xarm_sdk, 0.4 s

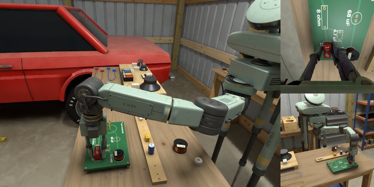R 853 115 54, 0 0 -100, -100 0 0, 31. Base. Camera 789 582 512, -17 -88 -44, -98 17 3
arm.set_servo_cartesian([853.4, 115.4, 53.7, 180.0, 0.2, -89.8])
arm.set_gripper_position(220)
base.move(0.0, 0.0, 0.0)

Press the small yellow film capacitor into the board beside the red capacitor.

arm.set_servo_cartesian([852.4, 114.5, 71.9, 179.9, 0.2, -89.8])
arm.set_gripper_position(216)
base.move(-0.1, 0.0, 0.0)
